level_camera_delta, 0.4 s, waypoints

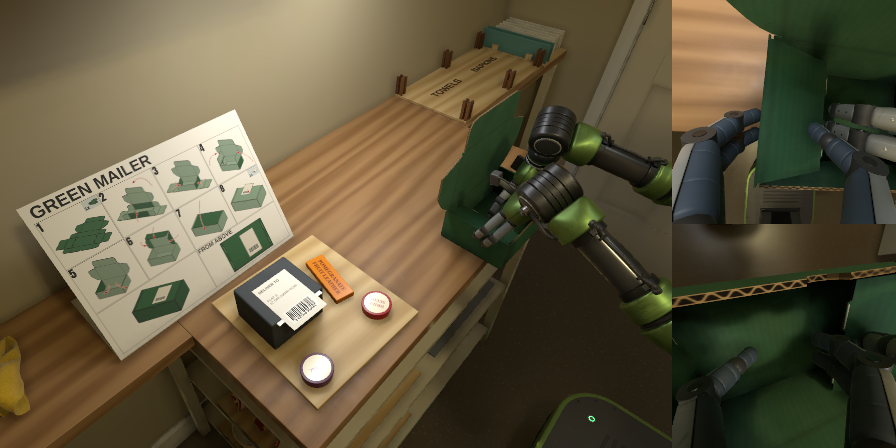R 391 688 777, -33 94 -12, -66 -32 -68, 58, tips 0 -38 145, 12 38 147, -12 37 147. L 331 650 688, -28 90 33, 69 -5 72, 50, tips 0 35 145, 12 -32 147, -12 -32 147. Base. Camera 720, 1 68 73, 100 -1 0

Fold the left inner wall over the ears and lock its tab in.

R501511500498499501519t500481501i500501500m500500500 L496520497476501479494t500496500i500505500m500504500 B500500500
